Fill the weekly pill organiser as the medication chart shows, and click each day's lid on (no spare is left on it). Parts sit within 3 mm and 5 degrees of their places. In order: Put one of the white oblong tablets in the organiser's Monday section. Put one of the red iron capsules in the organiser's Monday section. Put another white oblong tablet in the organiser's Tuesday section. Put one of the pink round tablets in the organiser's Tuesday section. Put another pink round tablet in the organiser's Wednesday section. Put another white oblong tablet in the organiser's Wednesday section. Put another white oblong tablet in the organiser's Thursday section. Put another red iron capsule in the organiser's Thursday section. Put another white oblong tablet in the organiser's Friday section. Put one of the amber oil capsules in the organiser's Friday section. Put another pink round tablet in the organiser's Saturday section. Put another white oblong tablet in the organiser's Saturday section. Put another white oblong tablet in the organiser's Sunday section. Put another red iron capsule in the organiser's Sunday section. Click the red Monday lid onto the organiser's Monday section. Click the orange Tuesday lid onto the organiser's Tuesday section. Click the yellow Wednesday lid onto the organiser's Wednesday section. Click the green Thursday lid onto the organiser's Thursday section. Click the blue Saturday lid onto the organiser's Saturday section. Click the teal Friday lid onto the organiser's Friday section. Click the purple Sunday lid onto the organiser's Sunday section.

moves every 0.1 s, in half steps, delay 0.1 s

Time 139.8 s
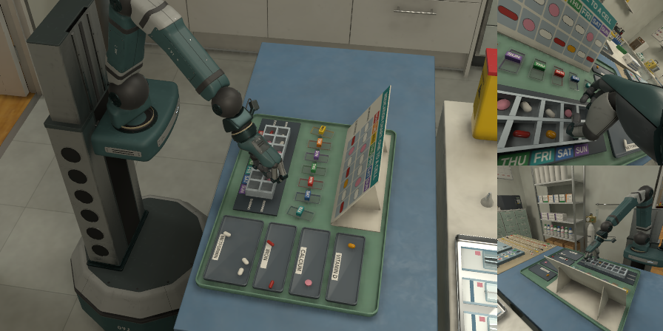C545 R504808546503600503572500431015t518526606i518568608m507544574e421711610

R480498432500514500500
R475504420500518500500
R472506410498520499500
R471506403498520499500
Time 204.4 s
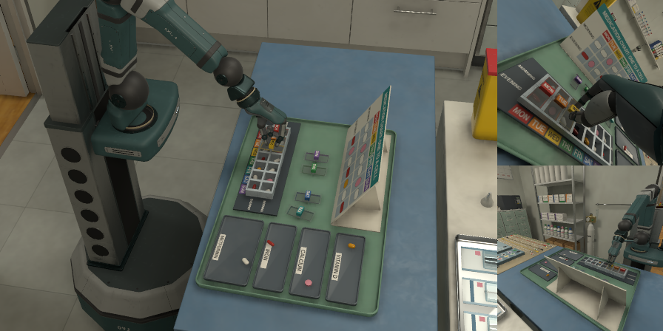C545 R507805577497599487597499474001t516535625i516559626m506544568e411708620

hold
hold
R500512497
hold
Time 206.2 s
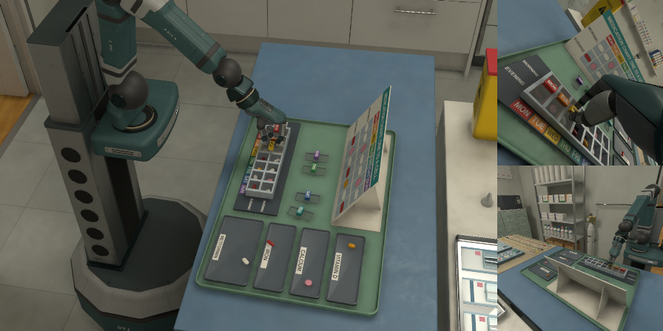C545 R507806577499598481598497480002t516535625i516558626m506544568e411708620

R501512498
R501518498
R501524498
R501528498
R501532498
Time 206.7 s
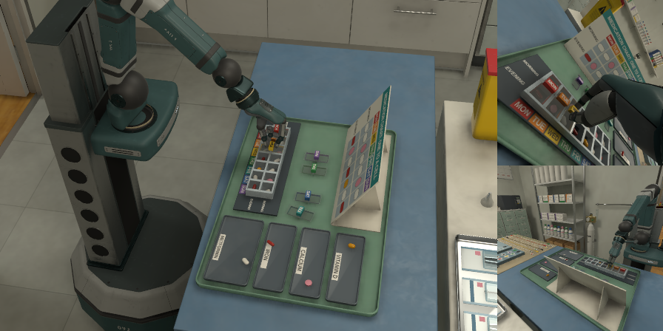C545 R507806577499598481598497480002t515535625i516559626m506544568e411708620

R501534498
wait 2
R503526500
R503520500
R501512498
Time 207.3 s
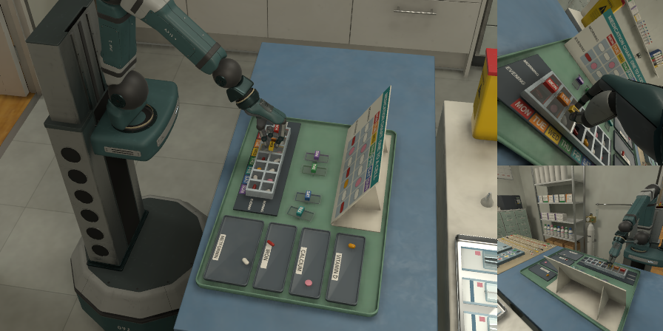C545 R507806577498598482598498480002t515535625i516559626m506544568e411708620

R501506498
R501502498
R502498501t499507498
R502498501
hold
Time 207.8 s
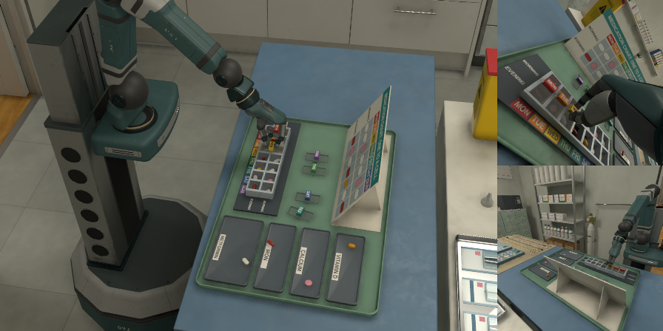C545 R507806577498598482598498480002t515535625i516559626m506544568e411709620

hold
R501498498t500503499i500497499
Rt501500500i500501500
Rt500498500i500502500
R500498500t500496500i500505500
Rt499493500i499507500m500500502
Rt499495499
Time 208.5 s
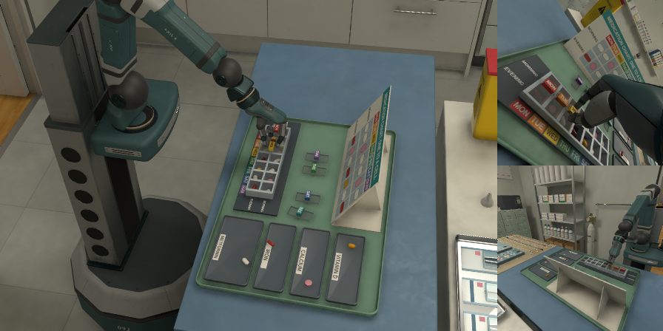C545 R507805577499598481598497480008t515530625i516563626m506544568e411708621

Rt500497499i499503499m500500502
Rt500500499m500500502
Rm500500502
Rm500500502
R501492498m500500502
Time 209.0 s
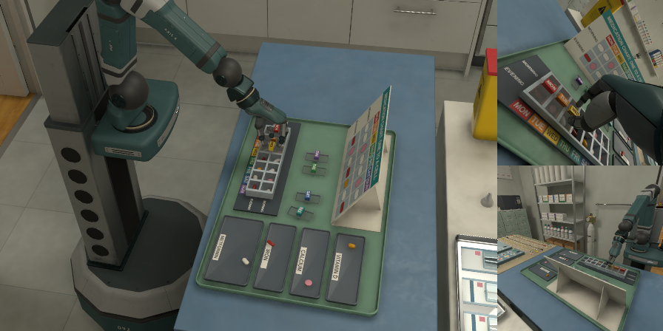C545 R507806577499598481598498480012t515528624i515566625m506544572e411708621

R505478497m500500502
R518474489502502501500
R535484478m500500502
R553498467502502501500m500500501
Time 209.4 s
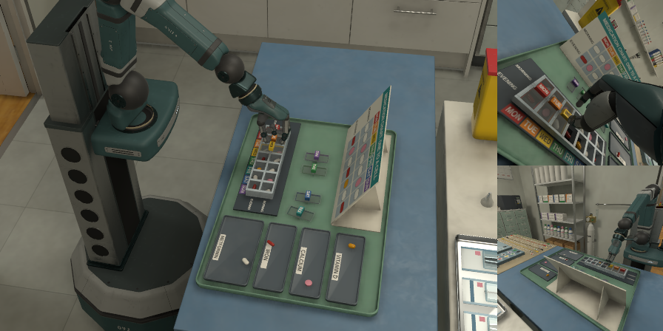C545 R510801575498598482598498479012t515528624i515566625m506544573e411708620

R563508462502504501500
R564514460
R560516462500502500500
R552514468500502500500
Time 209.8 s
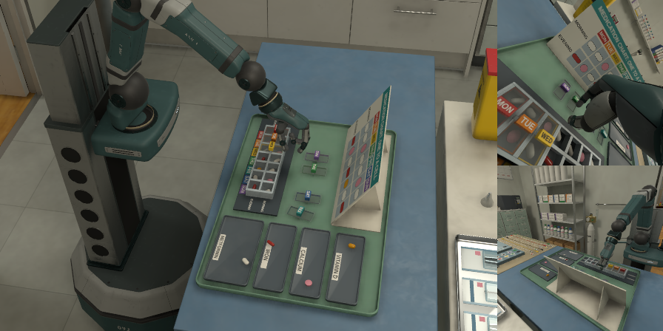C545 R524804566496599483597500477012t515528624i515566625m506544574e427711613

R545510473501502498500
R537508476501502498500
R530508481
R520506486500500500500
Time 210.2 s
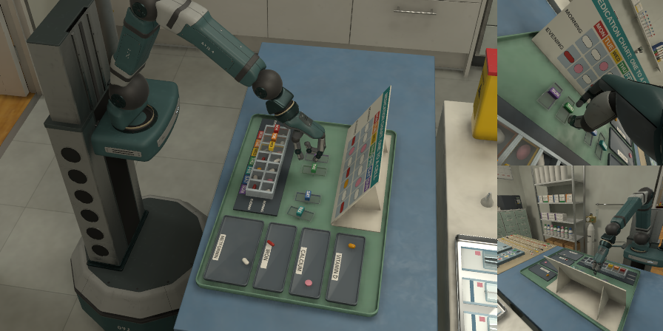C545 R532806562496599484597500476012t515528624i515566625m506544574e433714609

hold
R501500498
hold
hold
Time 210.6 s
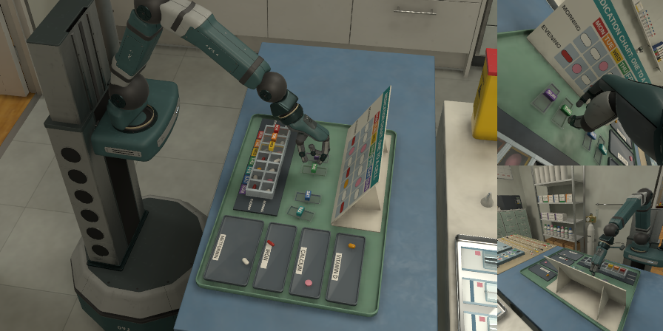C545 R534806560496599484597500476012t515528624i515566625m506544574e436715608

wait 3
R504510501
R510520501500498500500
R510524501
R506522500498498499500
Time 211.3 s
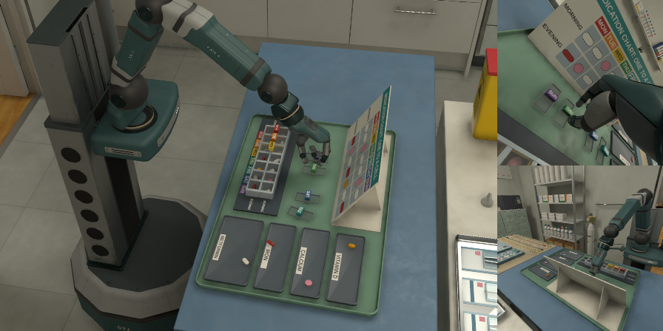C545 R535808560496599484597500476012t515528624i515566625m506544574e437716607

R502520501
R502516501
hold
R500502500
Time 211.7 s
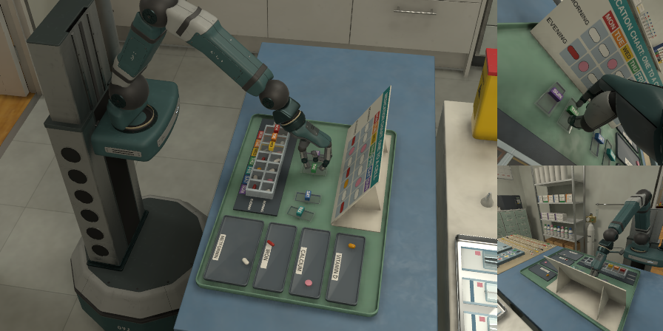C545 R536813560496599483597500477012t515528624i515566625m506544574e440717606

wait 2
Rt500504500i500497500
hold
Rt500504500
Rt500504500i500497500
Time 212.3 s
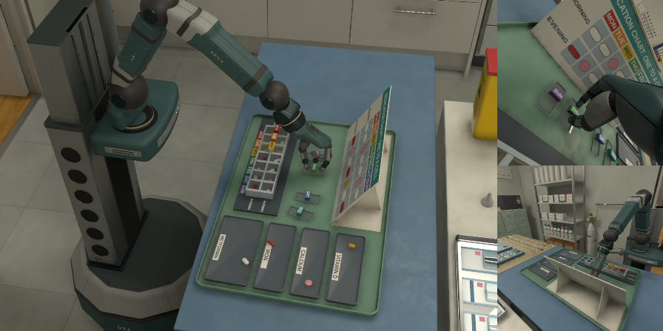C545 R536813561496599483597500477009t515530624i515564625m506544574e440717606

Ri500497500
Rt500504500i500497500
Rt500504500i500497500
Rt500504500i500497500
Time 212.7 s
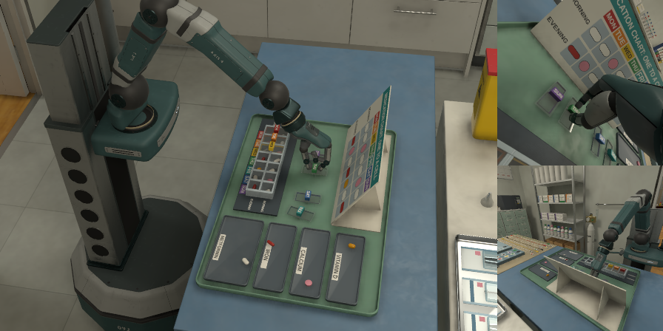C545 R536813561496599483597500477004t515534624i515561625m506544574e440717606

Rt501500500i500501500
Rt501503499i501497499m500500499
R500498500m500500497
R500492500t500504499i500496499
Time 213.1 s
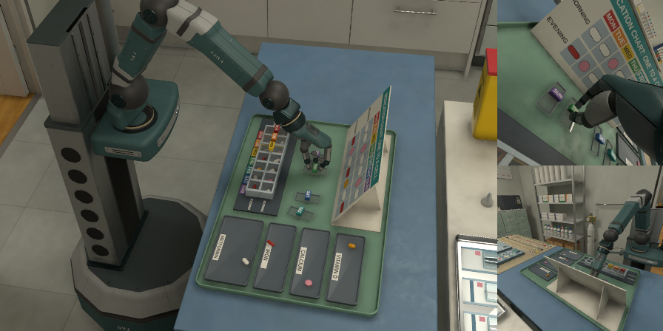C545 R536813560496599483597500477002t515535624i516560625m506544574e440717606

R500486500m500500497
R500480500m500500497
R500476500m500500497
R500472500
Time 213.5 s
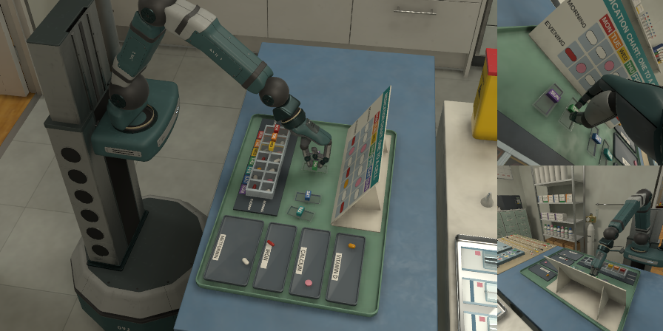C545 R536809561497599483597499477002t515535624i516560625m507544570e438716607

R500478500
R500488500
hold
hold
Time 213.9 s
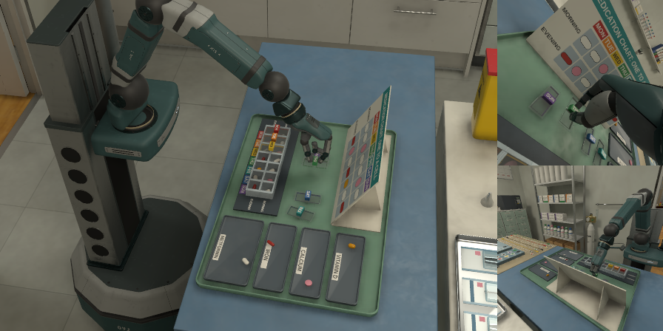C545 R536806561496599483597500477002t515535624i516560625m507544569e437716608

hold
R482496500502502501500
R462492504504506501500
R444486507506510500500
R434482509506510500500
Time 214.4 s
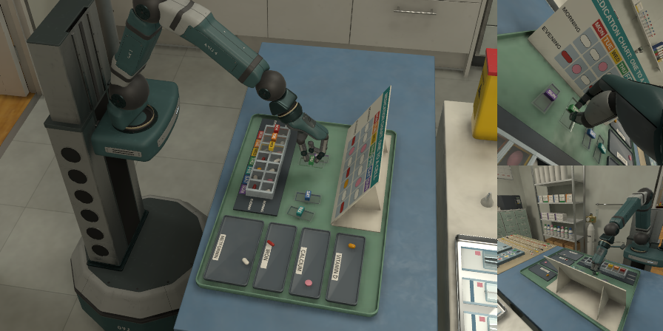C545 R532805561496599484597500475002t515535624i516560625m507544569e434714609

R427482511503508500500
R424482514500504500500
R432482518496498502500
R440486520492492501500
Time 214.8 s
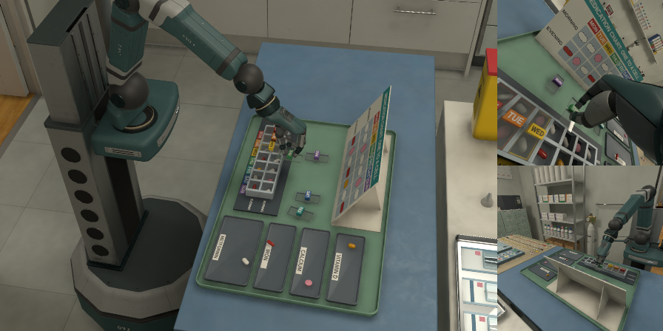C545 R517801564496599486595500469002t515535624i516560625m507544569e421710614

R450494518489490501500
R460502516490490502500
R477512509493492502500
R490518505
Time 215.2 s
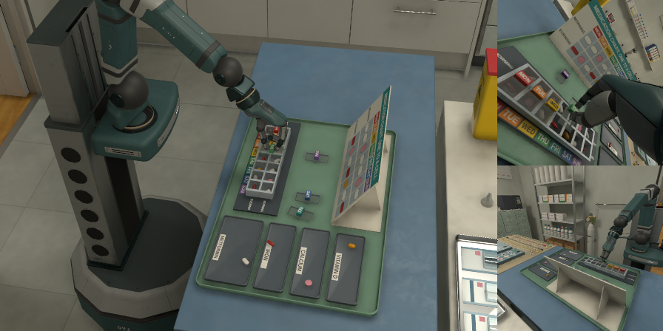C545 R506800567497598479597498476002t515535624i516560625m507544569e410708620

R499514502
R500506500
hold
hold
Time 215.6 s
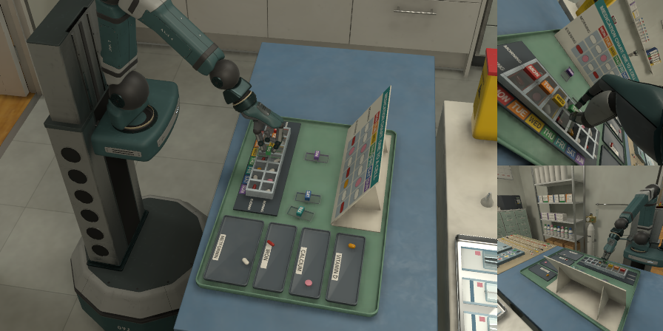C545 R505802568497597478597498477002t515535624i516560625m507544569e410708620

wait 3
R501506498502500501500
R503514497503502503500
R503516497
R501514498
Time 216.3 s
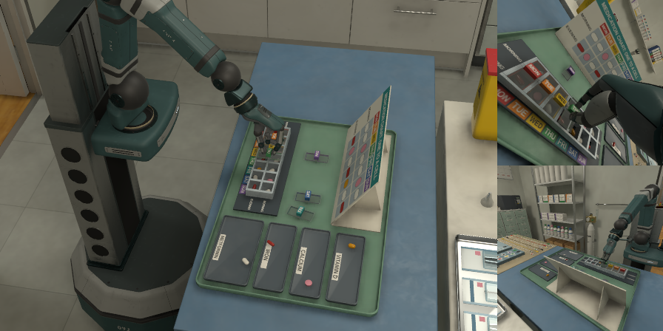C545 R505805568495598479597500476002t515535624i516560625m507544569e412709619

R500512500
R500510500
hold
hold
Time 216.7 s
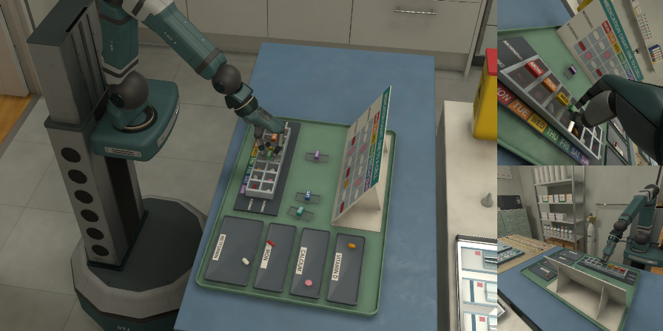C545 R505806568495598479597500476002t515535624i516559625m507544568e413709619

R500512500
R500518500
R500522500
R501528498
R501530498
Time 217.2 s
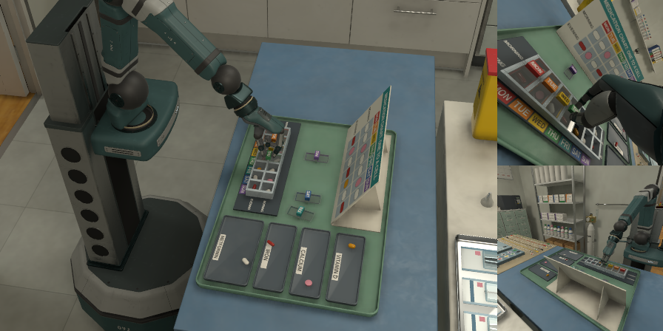C545 R505806568496598479597499476002t515535624i516559625m507544568e413709619

R501534498
hold
R501532498
R501526498
R501518498
R501510498
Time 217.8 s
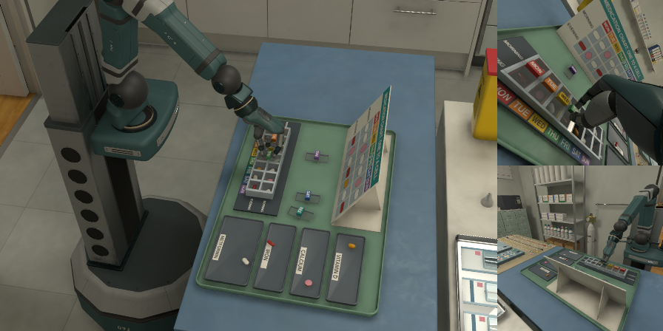C545 R505806568496598479597499476002t515535624i516559625m507544568e413709618

R500504500
R500500500
R500496500
hold
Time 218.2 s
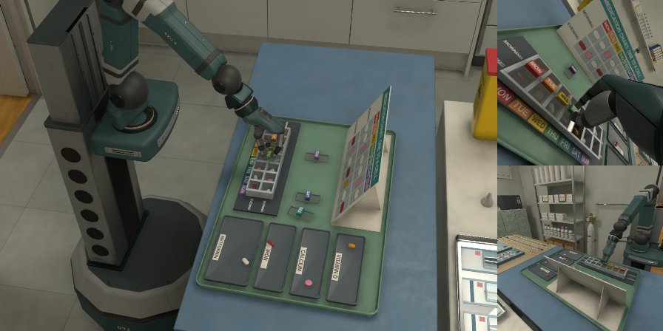C545 R505806567495598479597500476002t515535624i516559625m507544568e413709619

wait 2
Rt500502500i500499500
Rt500501500i500501500
Rt500498500i500502500
R501498498t500496500i500504500
Rt500496500i500504500
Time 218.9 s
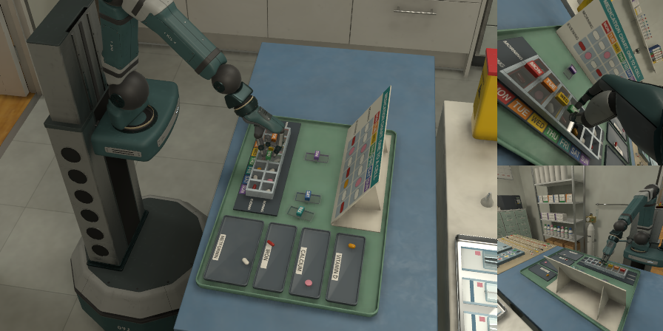C545 R505806567495598479597500476004t515533625i516561625m507544568e413709619

Ri500502500
Rt500497500i499501500m500500502
Ri499501500
hold
Ri500501500m500500502
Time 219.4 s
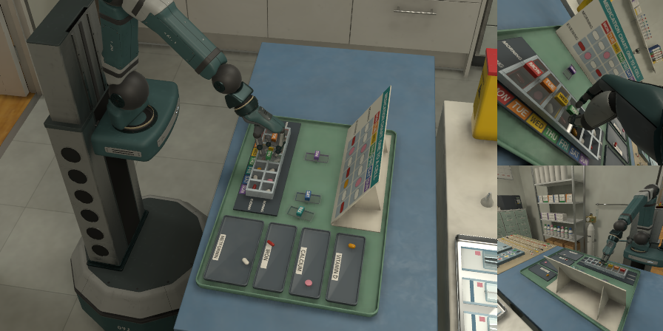C545 R505806567495598479597500476011t515529625i515564625m507544570e413709619

R501492498m500500502
R502478494
R510474485499500502500m499500502
R523482470497500500500m499500502
